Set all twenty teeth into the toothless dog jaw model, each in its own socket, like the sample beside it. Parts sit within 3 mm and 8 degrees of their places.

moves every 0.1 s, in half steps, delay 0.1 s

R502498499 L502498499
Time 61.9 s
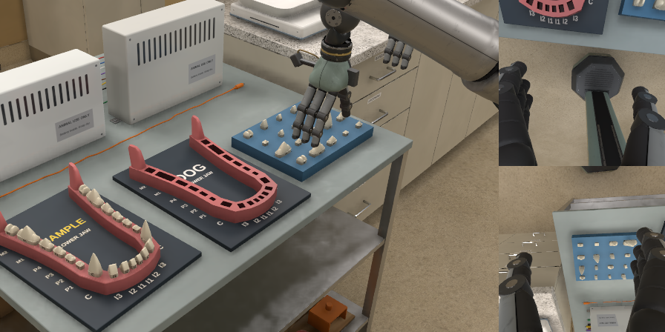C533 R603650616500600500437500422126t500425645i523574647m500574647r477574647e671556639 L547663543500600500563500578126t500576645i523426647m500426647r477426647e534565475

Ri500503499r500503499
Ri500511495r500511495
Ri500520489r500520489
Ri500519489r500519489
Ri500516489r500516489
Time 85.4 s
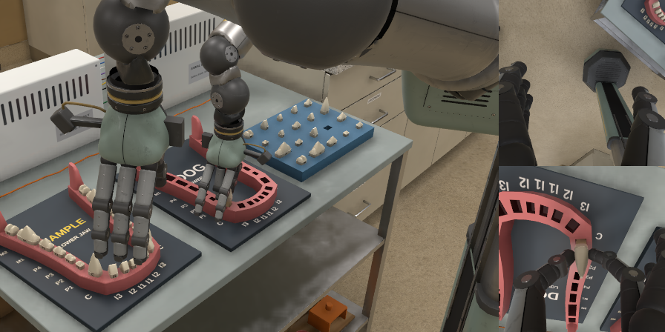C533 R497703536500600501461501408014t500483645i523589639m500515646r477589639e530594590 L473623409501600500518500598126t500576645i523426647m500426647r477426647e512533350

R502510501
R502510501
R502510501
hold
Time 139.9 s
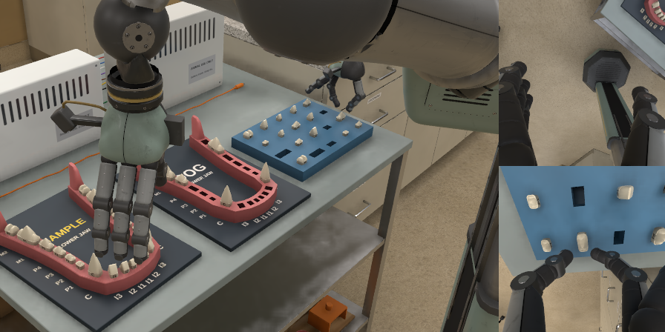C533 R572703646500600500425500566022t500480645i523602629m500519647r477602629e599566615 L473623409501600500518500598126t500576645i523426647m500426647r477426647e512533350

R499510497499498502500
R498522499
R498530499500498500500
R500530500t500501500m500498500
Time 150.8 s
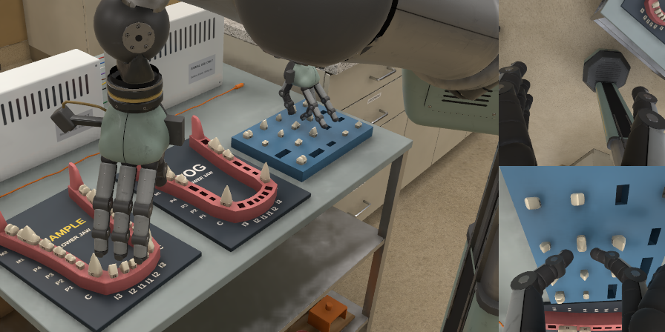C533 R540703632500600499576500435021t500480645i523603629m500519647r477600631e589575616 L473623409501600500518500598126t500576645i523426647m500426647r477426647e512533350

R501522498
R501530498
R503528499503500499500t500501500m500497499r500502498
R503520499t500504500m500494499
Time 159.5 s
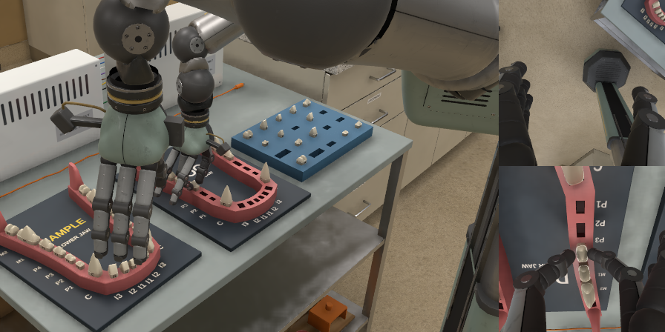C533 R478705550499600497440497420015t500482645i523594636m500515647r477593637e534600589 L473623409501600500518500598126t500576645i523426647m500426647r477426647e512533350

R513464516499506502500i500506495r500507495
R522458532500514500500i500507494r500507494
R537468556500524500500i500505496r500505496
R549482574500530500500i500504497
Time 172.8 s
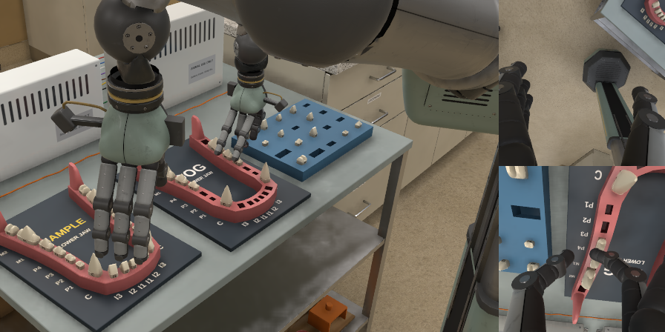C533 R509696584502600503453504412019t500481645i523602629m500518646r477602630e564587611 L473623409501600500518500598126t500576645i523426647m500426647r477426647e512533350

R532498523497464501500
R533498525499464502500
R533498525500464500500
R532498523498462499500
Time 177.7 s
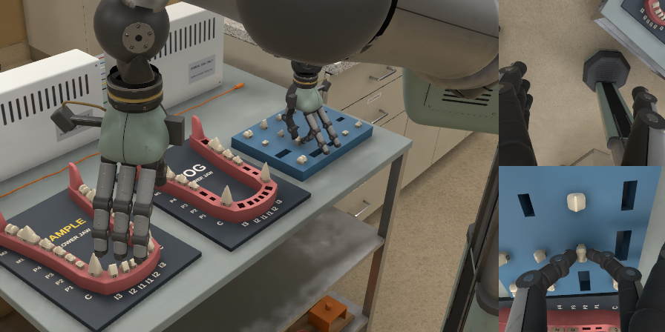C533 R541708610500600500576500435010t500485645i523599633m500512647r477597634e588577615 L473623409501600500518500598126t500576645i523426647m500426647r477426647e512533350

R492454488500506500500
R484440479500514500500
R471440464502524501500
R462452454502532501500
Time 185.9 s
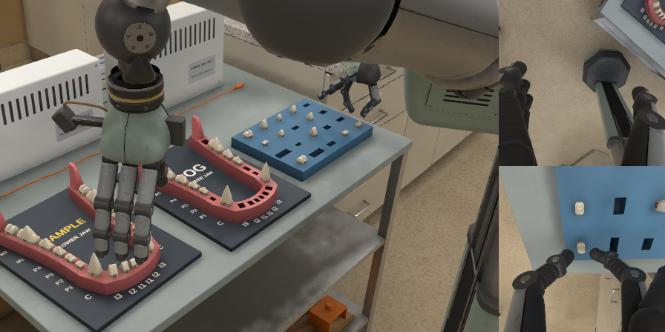C533 R581701636500600500422500563019t500481645i523602629m500517647r477601630e606560614 L473623409501600500518500598126t500576645i523426647m500426647r477426647e512533350

R506506500500502500500
hold
hold
hold
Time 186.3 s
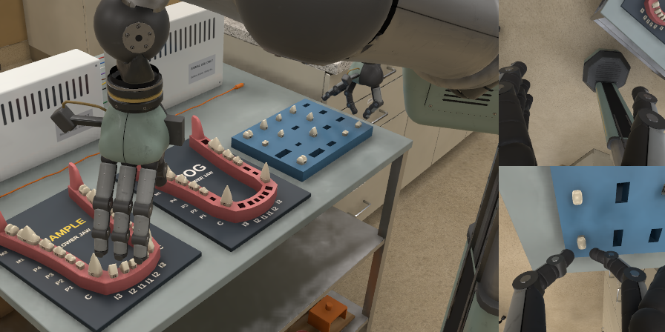C533 R583703637500600500424500565019t500481645i523602629m500517647r477601630e605561614 L473623409501600500518500598126t500576645i523426647m500426647r477426647e512533350

hold
R500510500
R500522500
R501530498
R501530498t500502500m500498500
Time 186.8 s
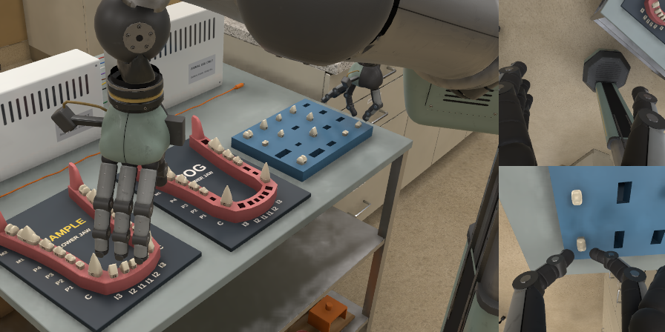C533 R583705637500600500424500565019t500481645i523602629m500517647r477601630e604563614 L473622409501600500518500598126t500576645i523426647m500426647r477426647e512533350

R501524498t500506500m500494500
R501512498
R501504498t500506500m500494500
Rt500499500m500494500
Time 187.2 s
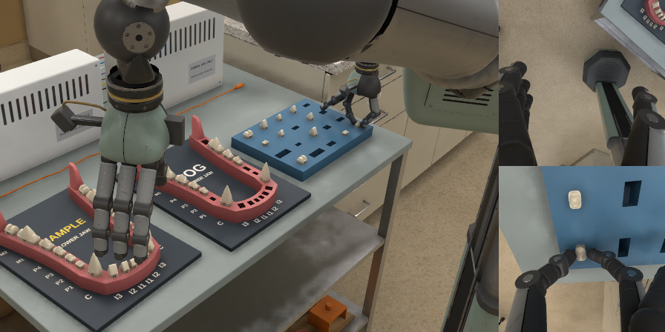C533 R583711637500600500424500565011t500484645i523602629m500513647r477601630e601567615 L473622409501600500518500598126t500576645i523426647m500426647r477426647e512533350

Rt500502499i500499501m500496498r500500499
R501502498500498500500i500497503r500499501
Ri500496504r500499501
Rt500503499i500495504
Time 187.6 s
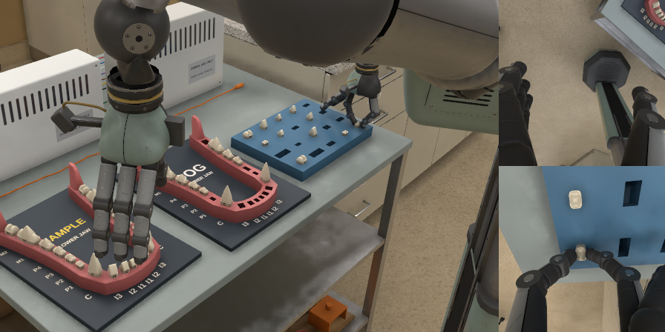C533 R583711637500600500424500565010t500485645i523601630m500512647r477599632e600567615 L473623409501600500518500598126t500576645i523426647m500426647r477426647e512533350

Ri500497502r500499500
hold
Ri500498501r500499501
Rr500497502
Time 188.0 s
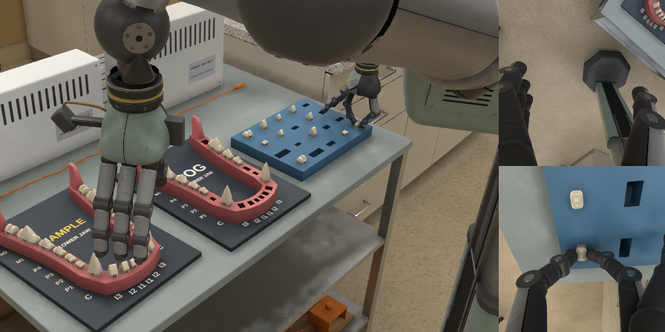C533 R583711637500600500424500565010t500485645i523597634m500513646r477598633e600568615 L473623409501600500518500598126t500576645i523426647m500426647r477426647e512533350

hold
hold
hold
hold
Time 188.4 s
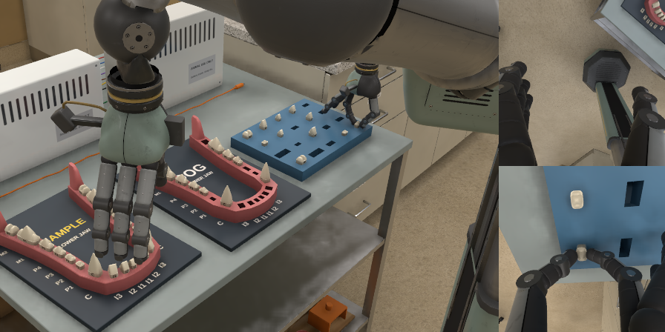C533 R583711637500600500424500565010t500486645i523595635m500513646r477595635e600568615 L473623409501600500518500598126t500576645i523426647m500426647r477426647e512533350

hold
R500498500
R500496500
R500492500
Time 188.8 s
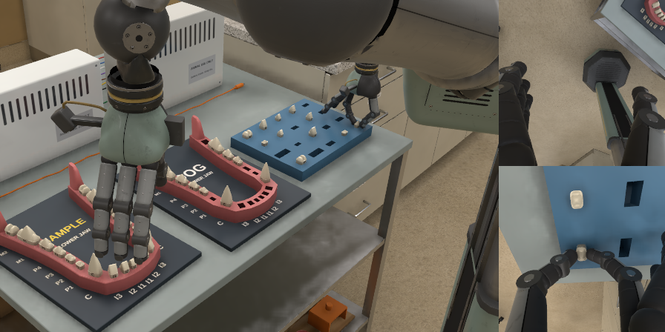C533 R582711637500600500424500565010t500486645i523595635m500513646r477595635e600568615 L473623409501600500518500598126t500576645i523426647m500426647r477426647e512533350

R501486498
R501482498
R501478498
R500472496
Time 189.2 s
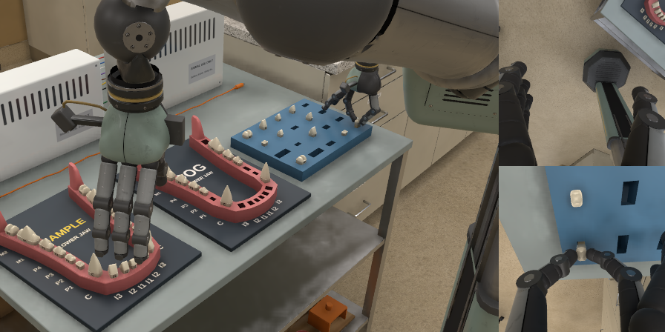C533 R582708638500600500424500565010t500485645i523595635m500513646r477595635e602566615 L473622409501600500518500598126t500576645i523426647m500426647r477426647e512533350

R490460488500494500500
R477452476500484500500
R460464464500476500500
R447480453498468499500
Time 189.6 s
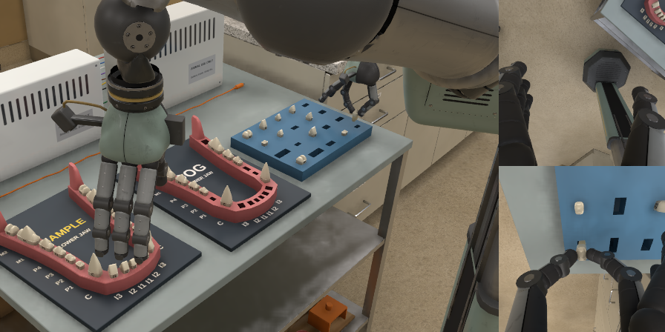C533 R579700634500600500419500558010t500485645i523595635m500513646r477595635e606560614 L473622409501600500518500598126t500576645i523426647m500426647r477426647e512533350

R439492445499464497500
R437496445499464497500
R436500444498462499500
R437500445500462500500
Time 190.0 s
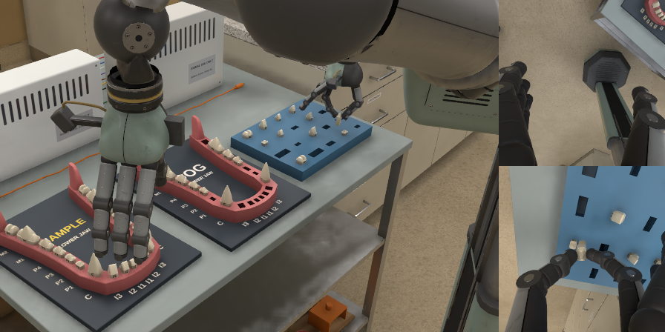C533 R565698623501600500406501535010t500485645i523595635m500513646r477595635e604561614 L473623409501600500518500598126t500576645i523426647m500426647r477426647e512533350

R438498443501462498500
R437498445499462497500
R437498445498462499500
R436500444500462500500
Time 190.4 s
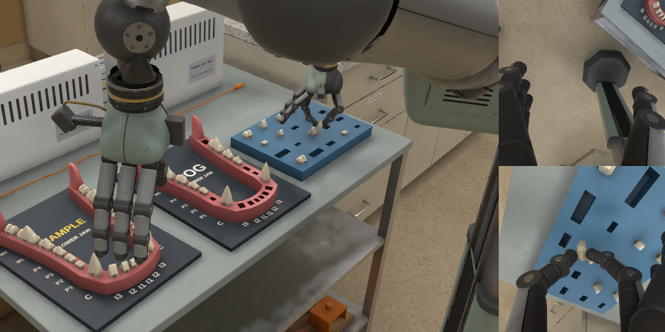C533 R551698611502600500400502506010t500485645i523595635m500513646r477595635e598567615 L473622409501600500518500598126t500576645i523426647m500426647r477426647e512533350

R437500445501464498500
R437498445501464498500
R436498444501462498500
R437498445500462500500
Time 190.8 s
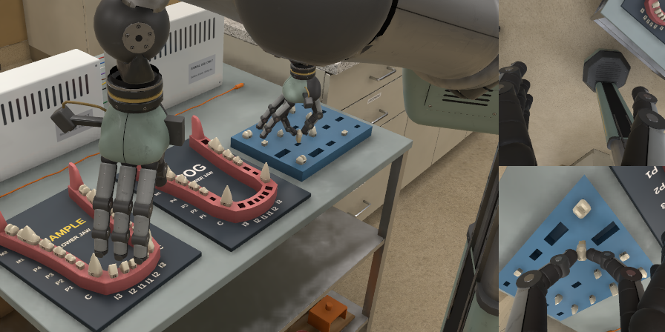C533 R537698599503600501403503478010t500485645i523595635m500513646r477595635e589574616 L473623409501600500518500598126t500576645i523426647m500426647r477426647e512533350

R437498445500462500500e434530493
R437498445501462498500e430532489
R435498446501462498500e429536484
R440500443501464498500e432536481
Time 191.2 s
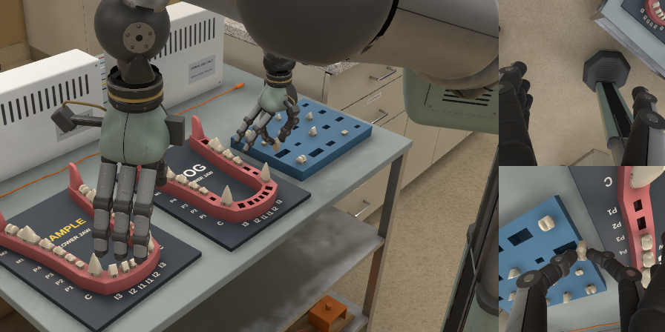C533 R525698588503600502411504454010t500485645i523595635m500513646r477595635e576582614 L473622409501600500518500598126t500576645i523426647m500426647r477426647e512533350

R439498445500464500500e431528479
R444500449500466500500
R457502460502474501500
R470504472502482501500
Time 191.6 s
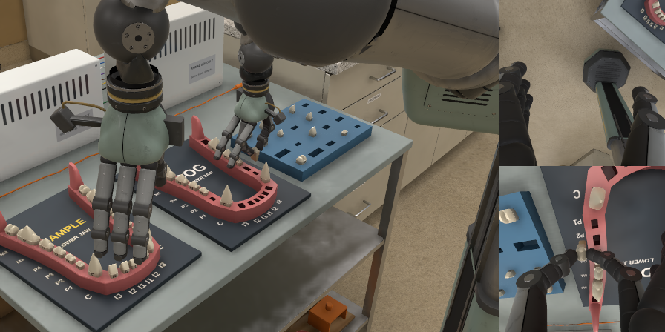C533 R511698575504600503429505430010t500485645i523595635m500513646r477595635e562588610 L473623409501600500518500598126t500576645i523426647m500426647r477426647e512533350

R484506485500490500500
R496508494500496500500
R503506499
hold
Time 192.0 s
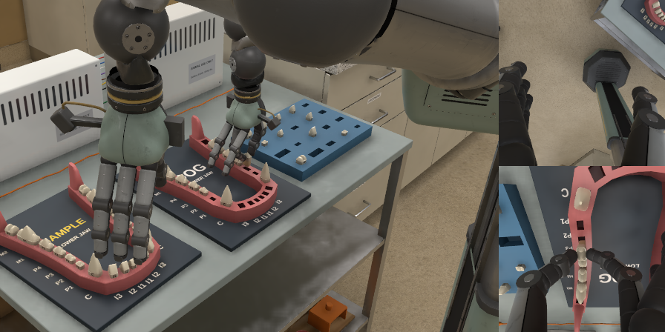C533 R507700573503600504433505426010t500485645i523595635m500513646r477595635e556590607 L473623409501600500518500598126t500576645i523426647m500426647r477426647e512533350

hold
hold
hold
R503502499506500500500
R503506499511500500500
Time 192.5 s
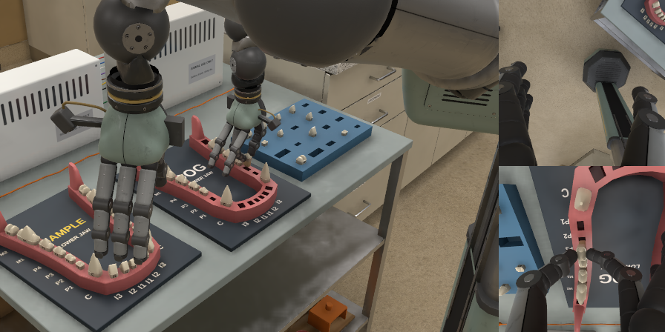C533 R507700573503600505433506426010t500485645i523595635m500513646r477595635e556591607 L473623409501600500518500598126t500576645i523426647m500426647r477426647e512533350

R503508499508500501500
R503508499
R503506499
R502506501
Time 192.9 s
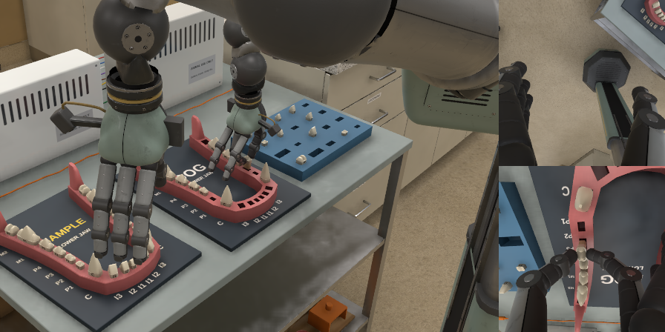C533 R507702573503600509433509426010t500485645i523595635m500513646r477595635e555592606 L473623409501600500518500598126t500576645i523426647m500426647r477426647e512533350

R502508501
R503510499
R503510499
R503510499
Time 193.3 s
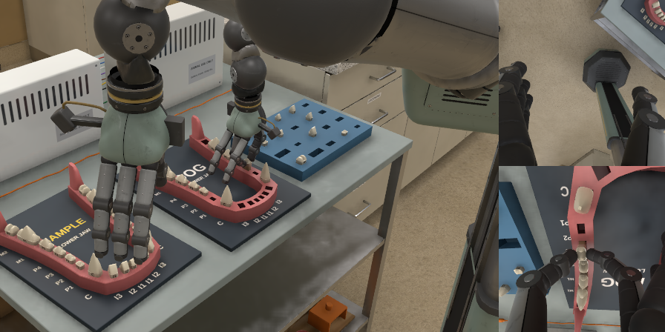C533 R508704573503600509433509426010t500485645i523595635m500513646r477595635e554593605 L473623409501600500518500598126t500576645i523426647m500426647r477426647e512533350

R501508498
R500508500
hold
hold
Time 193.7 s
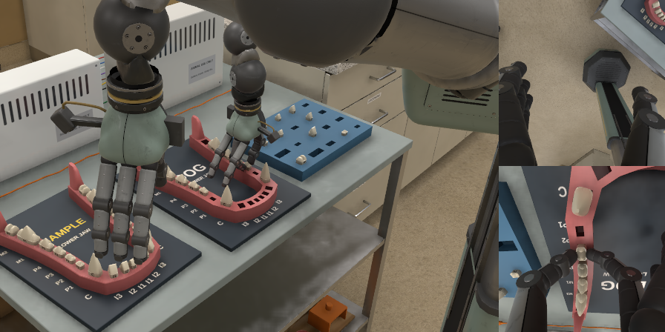C533 R507707573503600509433509426010t500485645i523595635m500513646r477595635e554594605 L473623409501600500518500598126t500576645i523426647m500426647r477426647e512533350

hold
Rt500501500m500498500
R503496499t500501500m500499500
Rt500499500m500501500
hold
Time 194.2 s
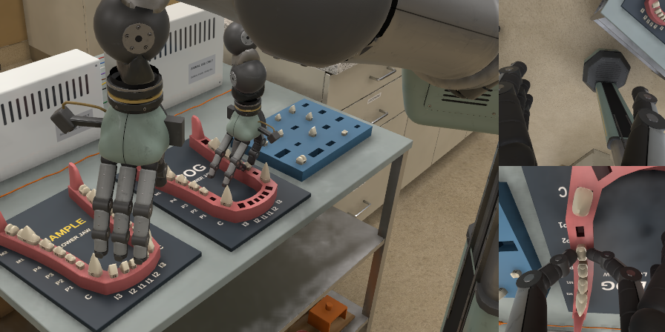C533 R508706573503600509433509426011t500485645i523595635m500513647r477595635e554594605 L473623409501600500518500598126t500576645i523426647m500426647r477426647e512533350

R502496501t500498500m500501500
R502494501m500502500
R502486501500498500500t500495500i500503498m500505500r500503498
R501476503500496500500t500494500i500505496m500506500r500505496
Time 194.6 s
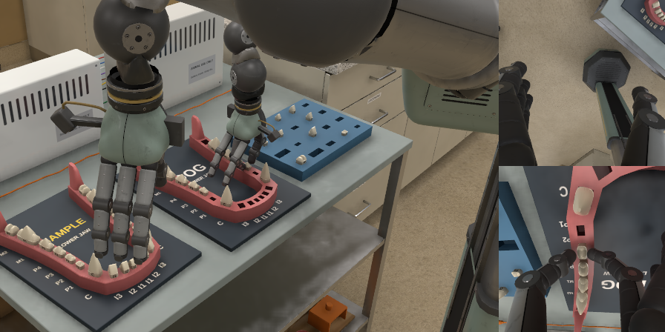C533 R508705573503600509433509426014t500483645i523595635m500515647r477595635e554594605 L473623409501600500518500598126t500576645i523426647m500426647r477426647e512533350

R501468509500490500500i500506496m500505500r500506496
R503466516498482499500i500505496r500505496
R504478525498474499500
R503490533497466501500
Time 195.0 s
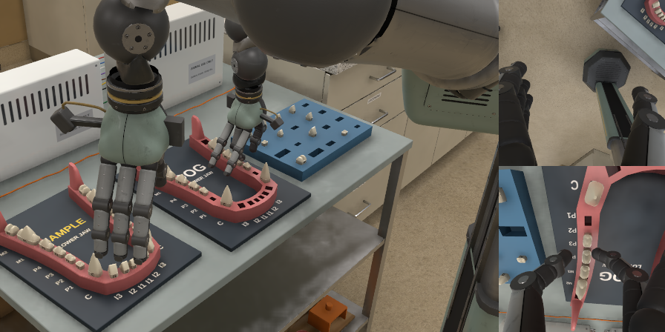C533 R507699575502600509442509419025t500478645i523602630m500520647r477601630e556590607 L473623409501600500518500598126t500576645i523426647m500426647r477426647e512533350

R504498536497464501500i500502498r500501499
R503500537498462499500i500503498
R504500536498462499500
R504498536496462500500i500503497
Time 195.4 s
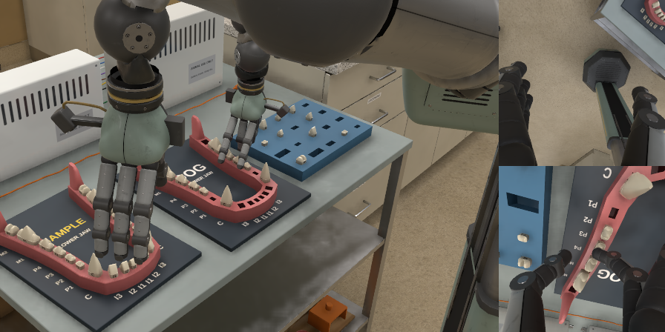C533 R508699583500600508466507406025t500478645i523600631m500521647r477602629e561587610 L473623409501600500518500598126t500576645i523426647m500426647r477426647e512533350

R504498536498464499500
R504498536498464499500
R503498533498462499500
R502498535498462499500e507488505
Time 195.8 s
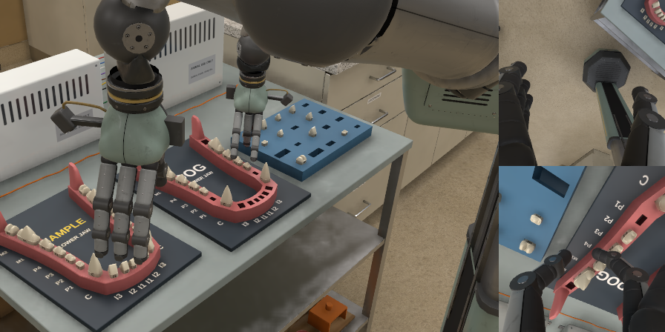C533 R508699591498600505493505400025t500478645i523603629m500521647r477602629e565585611 L473623409501600500518500598126t500576645i523426647m500426647r477426647e512533350

R502498535498462499500e505488504
R502498535498464499500e503490503
R504498534496464499500
R502498535498462499500
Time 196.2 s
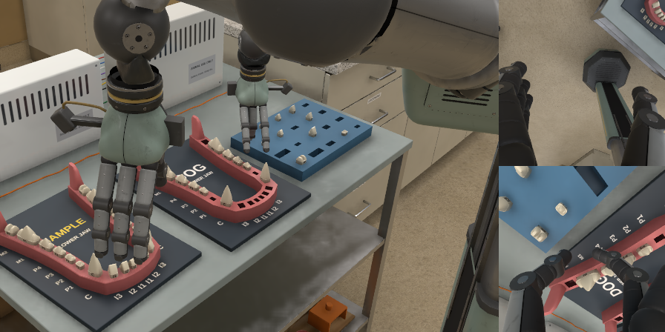C533 R508699599498600503521504402025t500478645i523603629m500521647r477602629e567582612 L473623409501600500518500598126t500576645i523426647m500426647r477426647e512533350

R504498536498462499500
R502498535498462499500
R502498535499464497500
R503498533499464497500
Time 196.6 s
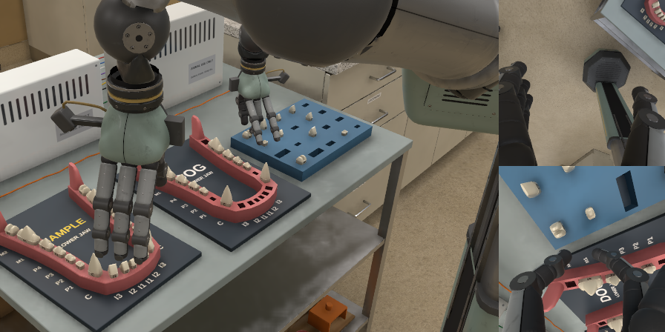C533 R508699607498600501548502412025t500478645i523603629m500521647r477602629e568581613 L473622409501600500518500598126t500576645i523426647m500426647r477426647e512533350

R503498533499462497500
R503502533498464499500
R503508527500470500500
R503514520501478498500
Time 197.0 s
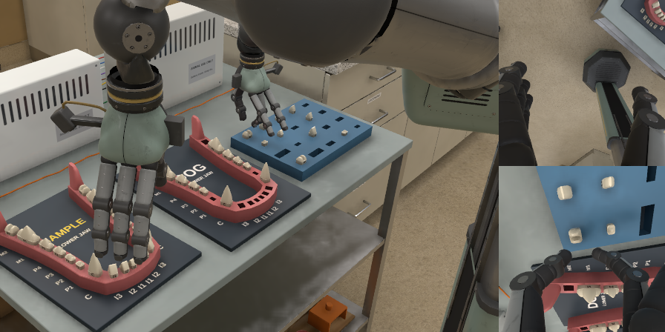C533 R508700614500600500570500428025t500478645i523603629m500521647r477602629e567580613 L473623409501600500518500598126t500576645i523426647m500426647r477426647e512533350

R502514511501486498500
R500510504
hold
R503500499
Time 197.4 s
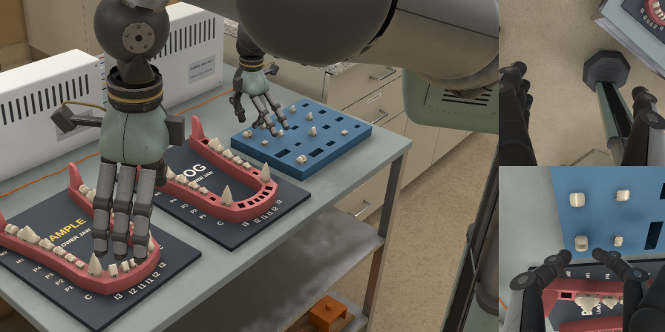C533 R508702617501600500576500435025t500478645i523603629m500521647r477602629e565582612 L473623409501600500518500598126t500576645i523426647m500426647r477426647e512533350

hold
hold
R501510498
R501524498499498502500
R501530498
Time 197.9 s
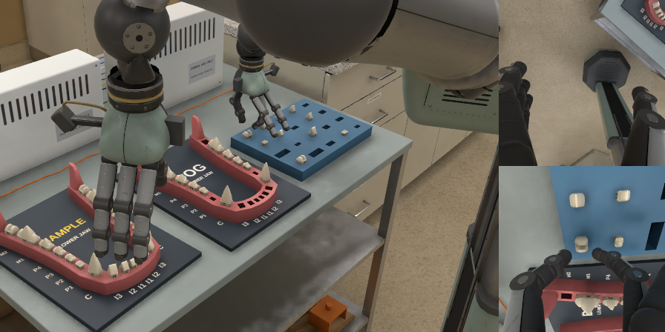C533 R508703617500600500576500435025t500478645i523603629m500521647r477602629e564583612 L473622409501600500518500598126t500576645i523426647m500426647r477426647e512533350

R501528498t500502500m500498500
R503522499t500506500m500494500
R503514499
Rt500506500m500494500
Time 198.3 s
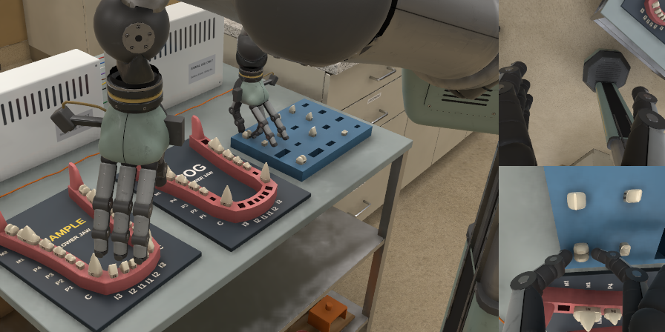C533 R508710617500600500576500436022t500480645i523603629m500519647r477602629e562586610 L473623409501600500518500598126t500576645i523426647m500426647r477426647e512533350

Rt500506500m500499500
Rt500503499i500499501m500495498r500499501
Ri500496504r500496503
Rt500501499i500495505r500495504
